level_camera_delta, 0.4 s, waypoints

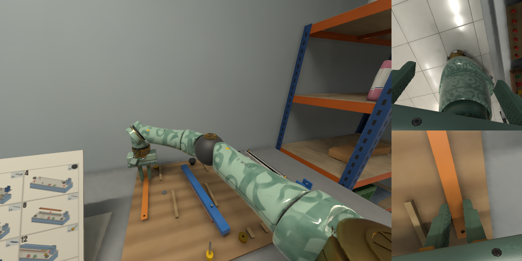R -220 392 468, -1 100 0, -95 -1 -31, 19. L -367 358 -224, 6 100 -5, 25 3 97, 110. Base. Head -46 20. Camera 420, 0 35 94, 100 0 0

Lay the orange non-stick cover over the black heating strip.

R506422500500500500494 L500500500 B500500500
